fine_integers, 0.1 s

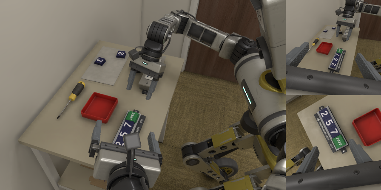R 450 -73 158, 27 39 -88, 83 -56 0, 71. L 486 210 314, 7 -95 -32, -95 4 -30, 110. Base. Camera 469 507 745, -4 -69 -72, -100 2 4
45040,-7277,15759,-25160,-13291,-6365,7059,48596,21016,31416,12991,-16851,12766,11000,0,0,0

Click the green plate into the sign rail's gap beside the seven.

done
